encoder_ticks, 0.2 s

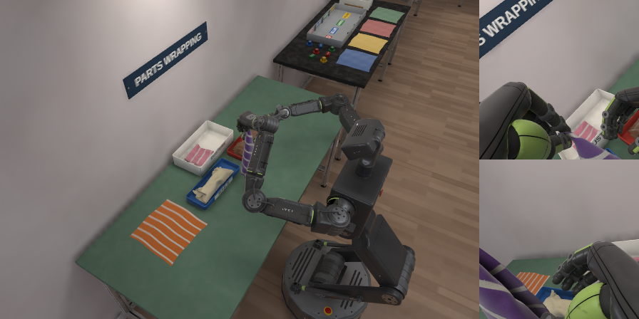R joints 98 46 -98 93 138 -16 24, 573 -35 257, -9 91 -41, 98 16 14, 36, tips 15 21 124, 21 72 125, 4 72 125, -13 72 122, -27 74 109. L joints 100 25 -53 94 63 -88 43, 538 36 395, 29 -19 -94, -88 33 -34, 0, tips 16 -44 125, 20 -56 127, 4 -43 123, -13 -47 122, -28 -49 110. Torso joints 350. Base. Camera -46 1022 1407, 37 -58 -73, -85 -53 -1
3167,2569,933,3108,3620,1870,2323,36,15,21,124,21,72,125,4,72,125,-13,72,122,-27,74,109,3188,2329,1443,3122,2767,1050,2541,0,16,-44,125,20,-56,127,4,-43,123,-13,-47,122,-28,-49,110,350,0,0,2048

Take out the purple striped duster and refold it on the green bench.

3166,2552,933,3103,3616,1879,2327,36,15,21,124,21,72,125,4,72,125,-13,73,122,-28,74,109,3188,2329,1443,3122,2767,1050,2542,0,17,-62,117,20,-42,122,4,-42,123,-13,-47,122,-28,-50,109,350,0,0,2048
